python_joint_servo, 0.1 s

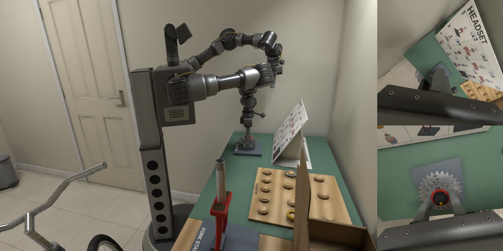R joints 95 -7 -113 92 -66 4 28, 451 33 862, 0 0 -100, -33 -94 0, 42. L joints 124 2 -131 63 -71 47 -16, 631 140 1124, 0 0 -100, 30 -95 0, 0. Torso joints 734. Base. Camera 79 -1183 1390, 2 94 -33, 100 -5 -8
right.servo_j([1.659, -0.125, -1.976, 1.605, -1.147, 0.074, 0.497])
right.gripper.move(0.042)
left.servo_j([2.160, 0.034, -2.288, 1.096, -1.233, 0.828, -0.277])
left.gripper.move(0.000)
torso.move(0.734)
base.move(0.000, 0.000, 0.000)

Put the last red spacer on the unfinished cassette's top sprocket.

right.servo_j([1.659, -0.126, -1.976, 1.608, -1.147, 0.073, 0.500])
right.gripper.move(0.072)
